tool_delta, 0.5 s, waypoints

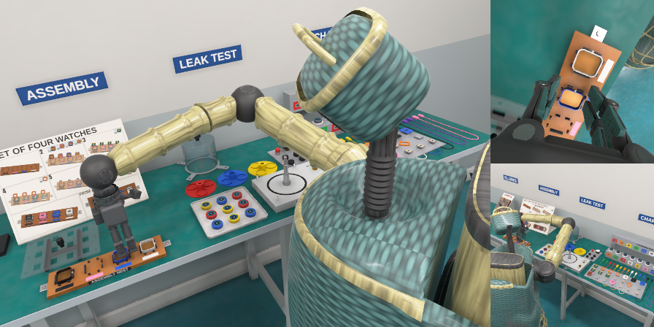R -407 627 739, -1 100 0, 48 0 -88, 51. Base. Camera 1459, -5 49 87, 99 11 0

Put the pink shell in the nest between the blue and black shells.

R598466475503499428495 B500500500
